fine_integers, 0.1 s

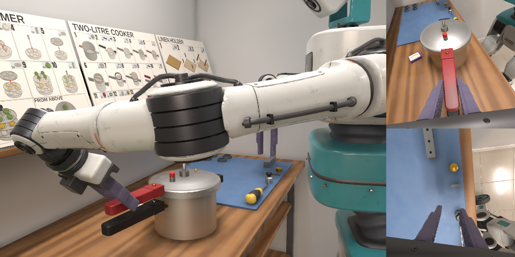R 256 -476 111, 0 1 -100, -89 46 1, 42. L 520 160 141, -25 -66 -71, -93 35 0, 30. Base. Camera 194 789 412, 26 -95 -16, -97 -26 -3
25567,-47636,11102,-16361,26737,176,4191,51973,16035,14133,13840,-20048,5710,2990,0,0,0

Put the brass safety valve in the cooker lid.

23212,-53213,9430,-20054,24158,48,4191,51946,16070,14230,13868,-20034,5732,0,0,2,2
